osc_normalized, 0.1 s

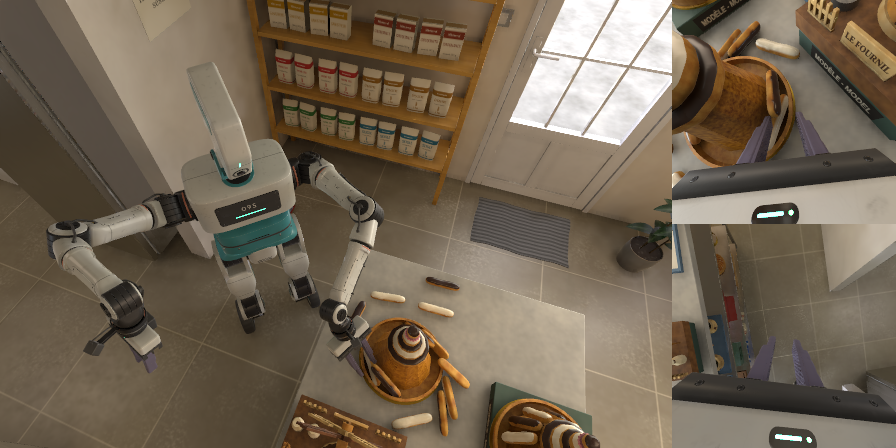R 503 -364 314, 13 -22 -97, -87 -50 0, 32. L 671 177 61, 46 22 -86, 33 -94 -7, 45. Base. Camera 931 -24 1276, -53 22 -82, 39 92 -1

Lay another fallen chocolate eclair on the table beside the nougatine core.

[0.000, 0.000, 0.000, 0.000, 0.000, 0.000, 0.50, 0.006, -0.011, -0.004, -0.007, -0.002, 0.026, 0.30, 0.000, 0.000, 0.000]
